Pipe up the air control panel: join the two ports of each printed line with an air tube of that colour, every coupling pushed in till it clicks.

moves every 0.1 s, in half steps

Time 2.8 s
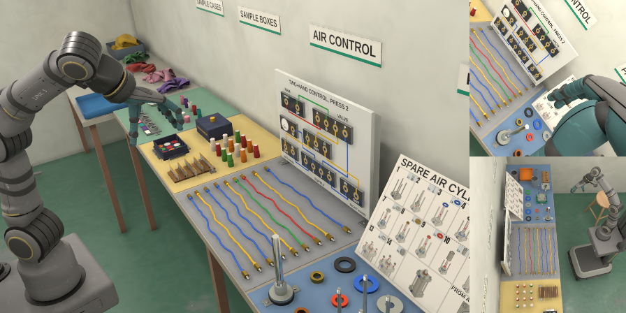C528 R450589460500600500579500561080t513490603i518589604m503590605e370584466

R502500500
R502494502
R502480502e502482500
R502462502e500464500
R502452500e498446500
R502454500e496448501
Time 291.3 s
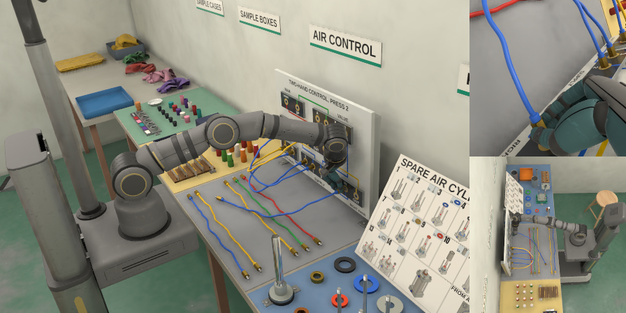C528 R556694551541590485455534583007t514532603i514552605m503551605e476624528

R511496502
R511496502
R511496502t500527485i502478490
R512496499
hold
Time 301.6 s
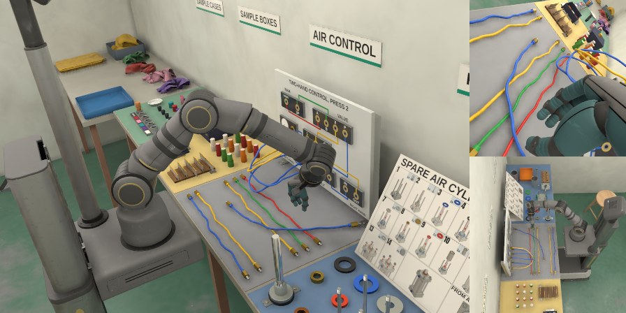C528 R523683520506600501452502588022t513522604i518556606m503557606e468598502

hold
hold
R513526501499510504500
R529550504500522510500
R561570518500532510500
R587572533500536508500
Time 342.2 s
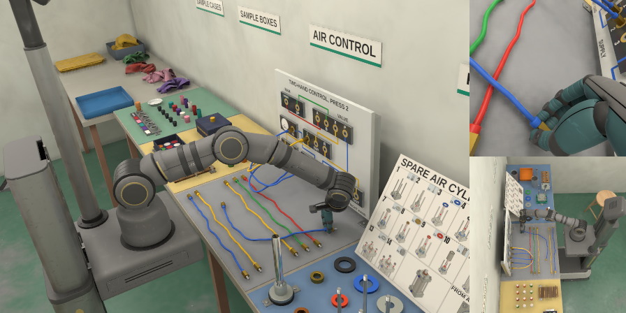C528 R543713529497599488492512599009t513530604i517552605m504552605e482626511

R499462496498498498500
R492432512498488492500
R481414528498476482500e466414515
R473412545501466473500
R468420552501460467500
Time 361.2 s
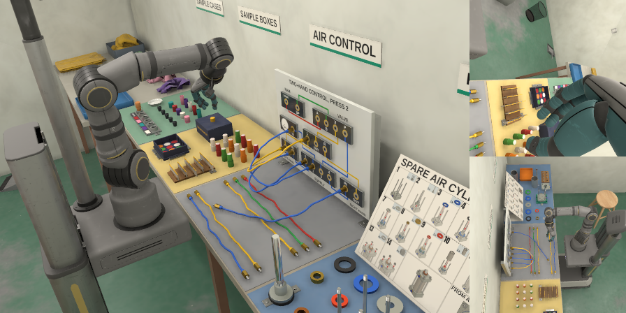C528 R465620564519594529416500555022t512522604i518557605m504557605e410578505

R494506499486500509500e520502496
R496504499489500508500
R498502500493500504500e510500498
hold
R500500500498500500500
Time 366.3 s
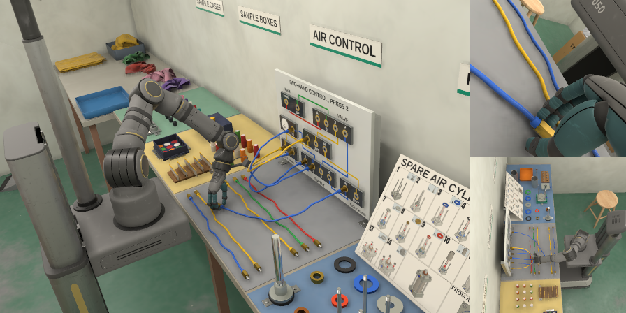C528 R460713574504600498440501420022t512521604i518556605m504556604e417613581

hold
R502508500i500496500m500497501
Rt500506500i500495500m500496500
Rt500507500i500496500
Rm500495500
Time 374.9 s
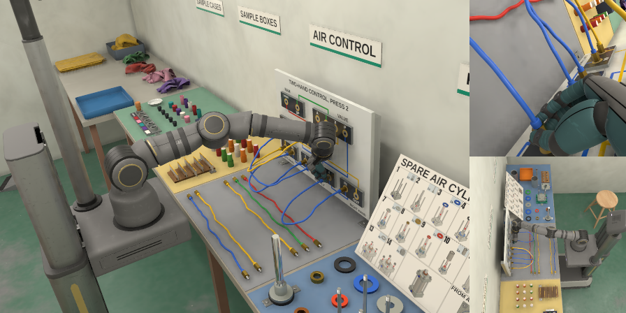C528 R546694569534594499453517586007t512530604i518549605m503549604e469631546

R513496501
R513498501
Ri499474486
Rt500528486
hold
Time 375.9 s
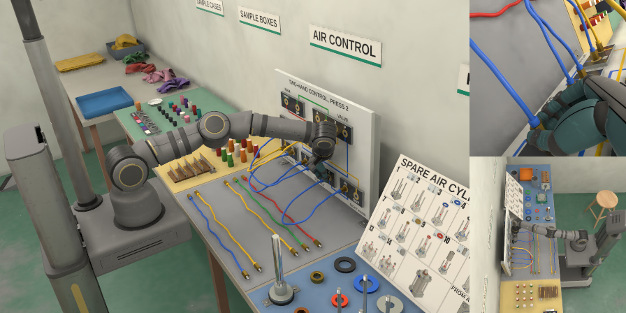C528 R547694569534594500453517587011t515528604i517552606m503551604e469631546

Rt500498500i500501500m500502500
R500500498502500498500t500497500i500502500m500502500
R497500496505498485500t499494500i500506499m500506500
R493500495510496471500m500507500
R489502494515492456500t498497500m500505501
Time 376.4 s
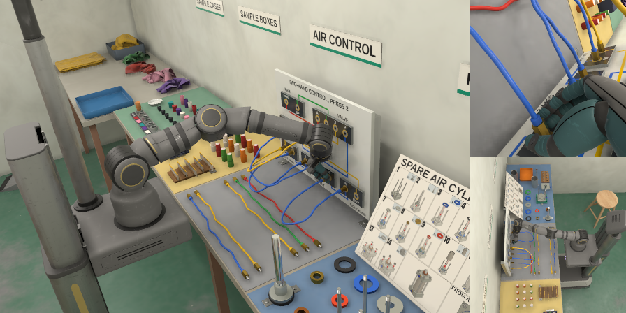C528 R547694568543590504454519587022t514522604i517557605m503558604e467627549

R484504493517490447500i500501500m500501501e457428538
R482506492519488443500i500499500m500498501e462438524
R481506490518488441500e470448512
R483506489518488441500e482462500
R486508491518486441500e492476493
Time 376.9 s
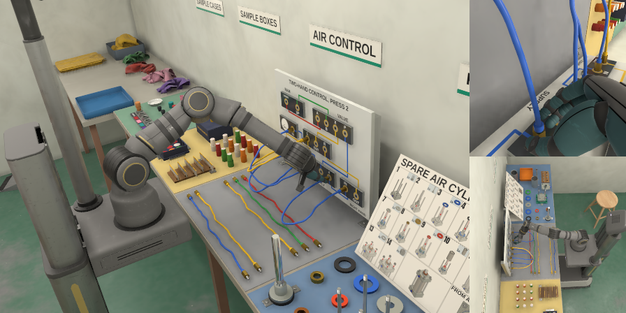C528 R544694567574565519455525586022t513522604i517557605m503556605e459614553

R488510490518484441500
R488508490518482441500
R490508490518482439500
R490508490518482441500
R492508491515484446500
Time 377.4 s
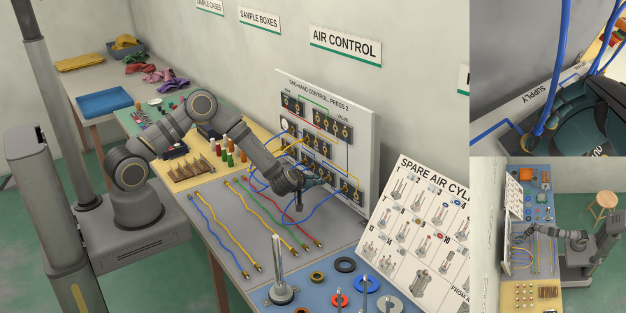C528 R543695566589527536457531585022t513522604i517557605m503556605e461615551

R494506493513486454500
R497504496508490470500
hold
R500500498
hold
hold
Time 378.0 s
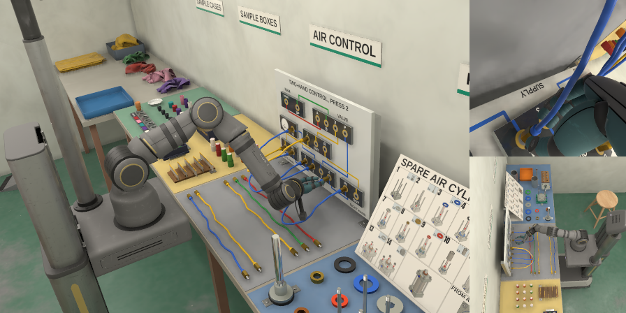C528 R542695566590510541458535584022t513522604i517557605m503556605e465620548

hold
hold
R498500502
hold
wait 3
R500502500t500505500i500496500m500495500
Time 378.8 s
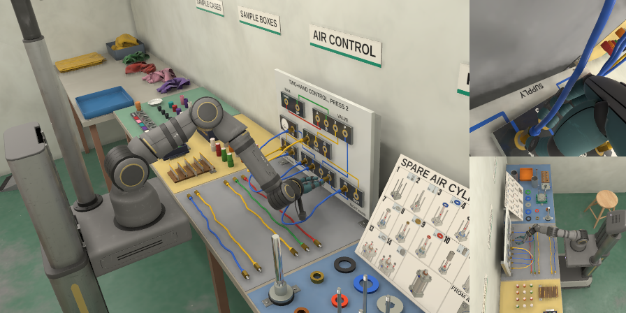C528 R542695566590510541458535584022t513522604i517557605m503556605e464619549

R500502500502498500500
Ri500496500m500494500
Rt500504500i500495500m500494500
R500500500t500504500
Rt500504500i500495500
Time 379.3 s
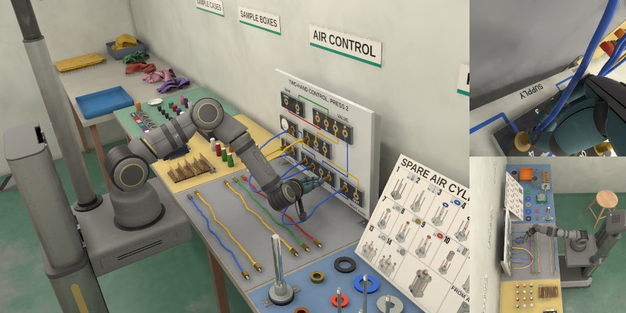C528 R542696566590510542457534584009t513528604i517550605m503548606e465620548

R502498498t500504499i500498499m500498499
R504496497t501512496i500492497m500496498
R507494496t500503499i500498499m500499499
R512494498t501510497i500493498m501496499
R515494501t502519492i499487495m501494498
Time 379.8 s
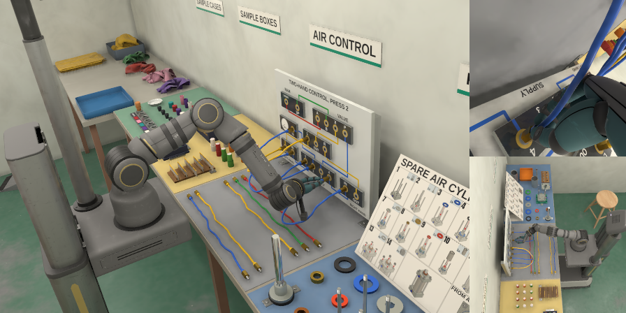C528 R542695566590510542457534584001t514533604i518547604m503545604e465620548

R519494504t502523489i499484493m501493497
R522496508t501520490i499486494m500494497
R524496509t500515493i499488495m500498499
R527496511t500511496i499491497m500501501
R529496512t500506498i498493498m500502501
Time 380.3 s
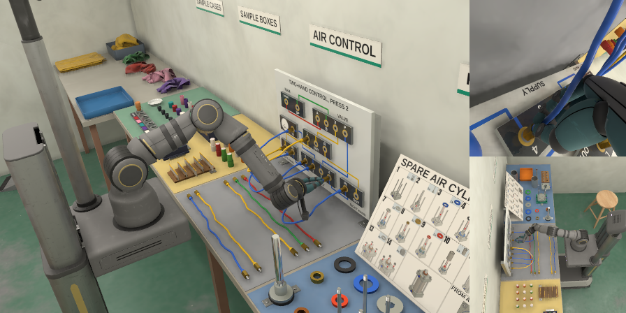C528 R543695566590510543457534583000t514537602i519547604m504540602e465621548

Rt500503499i498495499m500503502
Rt500501500i498496499
Rt500500501i498497499m500503502
Rt500499501i499498500m500504502
Rt500498501
hold
R518498506t499497500i499499500m500505502
R511498504t499493501i500504501m500510503
R504498501t499489501i499508501m500515503
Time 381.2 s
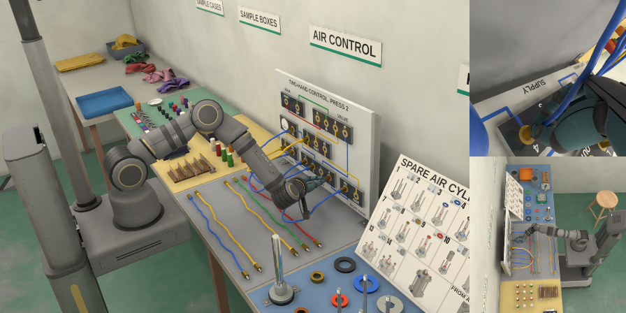C528 R544695566590510543456534583000t513534603i519547605m504540602e465621547

R500498498t499489501i499509501m500515503
R494500499i499509500m500515502
R489500498t500496500i499508500m500514502
R485500497i499507500m500511502
R486498493i499502501m500502501
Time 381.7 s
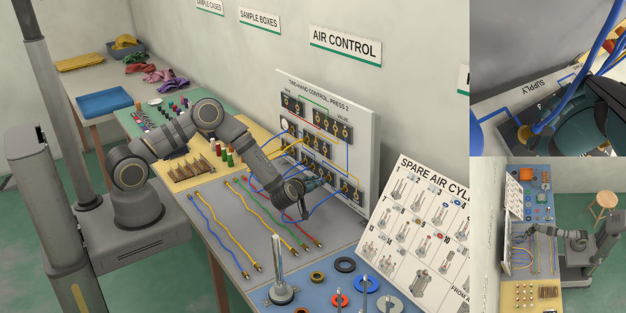C528 R543694565590510542457534584024t512523604i518558605m503560605e465620548

R491500494i500499500m500497500
R495500497
hold
Ri500499500
Rm500499500
hold
R498498498498500502500
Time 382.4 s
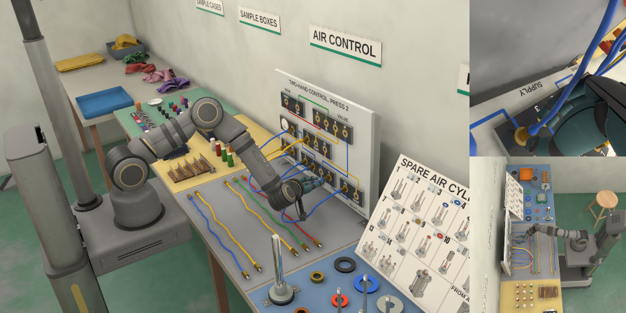C528 R542694565590509542457534584022t512522604i518557605m503557605e465619548

R484486493493500514500
R468470484487500527500
R449456480478498543500
R436452479472494553500e443420520
R428456489465490558500
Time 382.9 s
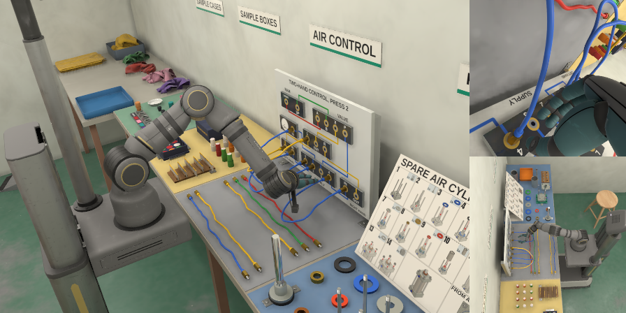C528 R535690562586531541450533580022t512522604i518557605m503557605e459609549

R426464499461484559500
R426474507459480560500
R428480515459476558500
R430484519459476558500
R431486521459474556500
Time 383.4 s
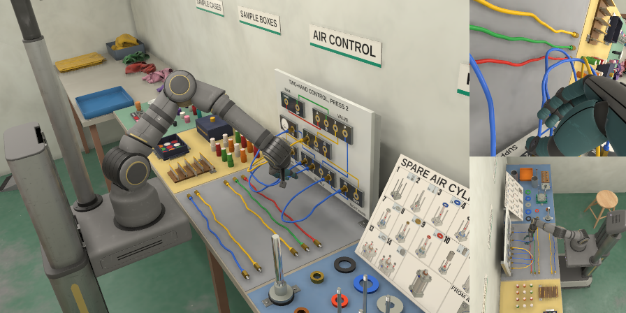C528 R519685563560571537428528563022t512522604i518557605m503557605e449601554

R427486524459472556500
R423490524458470554500
R414492530458468552500
R403498535459464548500e473522547
R384504543461456539500
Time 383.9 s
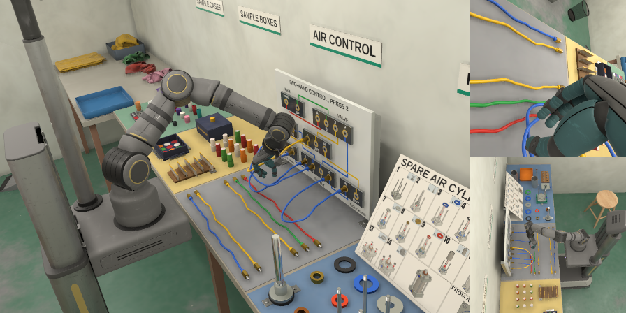C528 R501684568522595520409513539022t512522604i518557605m503557605e445603561

R371512548465450530500
R361518550472448522500
R357522551477446517500
R355528551482448512500
R355534551486448509500
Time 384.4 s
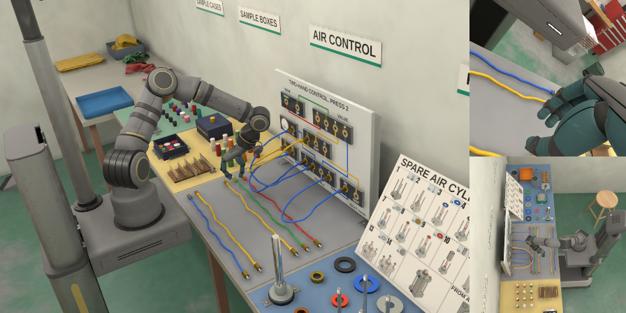C528 R473688577503600504400503503022t512522604i518557605m503557605e430602570

R357540551491450506500
R361544550495452503500
R365548547498456502500
R370546544500460500500e423502512
R389542538500466500500
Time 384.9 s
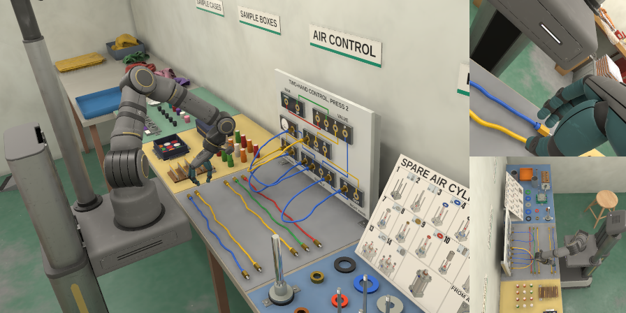C528 R444697587500600499405500470022t512522604i518557605m503557605e414600574

R412532529500472500500
R446520517500482502500
hold
R492502502
R500500500
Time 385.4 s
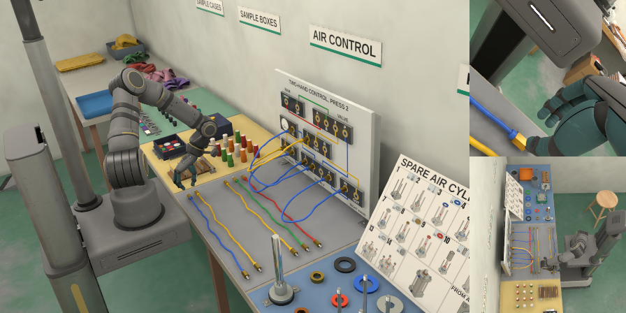C528 R432702591500600499409500458022t512522604i518557605m503557605e407601575

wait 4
R504498497
hold
hold
R500518498499500494500
R498538498498500488500
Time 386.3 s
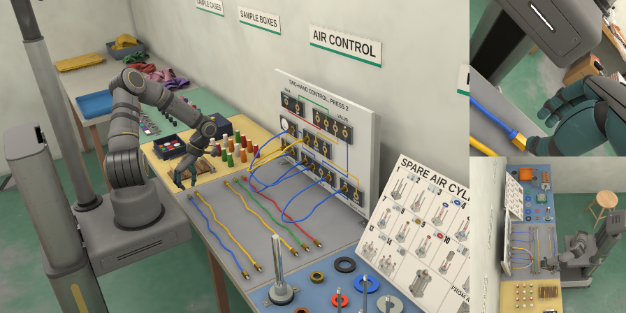C528 R432702591500600500409500458022t512522604i518557605m503557605e407601575

R498556498497500486500
R500560498
R502552498499500494500
R502542498
R502526498
